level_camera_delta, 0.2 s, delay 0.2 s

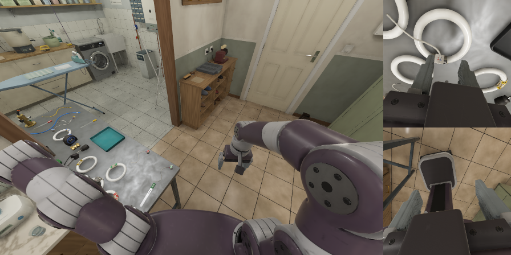R 175 525 283, 0 100 0, 100 0 -6, 94. L -575 707 294, 5 98 19, -96 -1 27, 44. Base. Camera 785, 0 71 70, 100 0 0

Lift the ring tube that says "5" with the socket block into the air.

R500500500500500500500 L504503501 B500500500
